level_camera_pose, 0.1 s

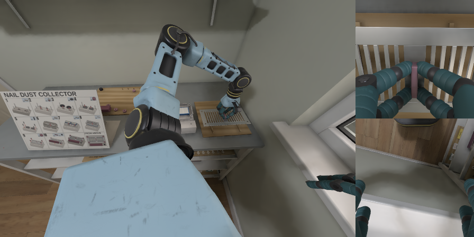R 347 302 8, 0 100 0, -30 0 95, 112, tips 19 -66 131, 19 66 131, -19 66 131, -19 -66 131. L 258 481 449, 1 100 0, -100 1 -8, 1, tips 19 8 130, 19 -9 130, -19 -9 130, -19 8 130. Base. Head 72 49. Camera 577, 0 75 66, 100 0 0
R587576252500600500470500595112t500500500i500500500m500500500r500500500 L565620362501600500400501492001t500500500i500500500m500500500r500500500 B500500500 E500500

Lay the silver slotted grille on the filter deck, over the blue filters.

L555612364500600500400500492000t500477486i500534475m500534476r500467475
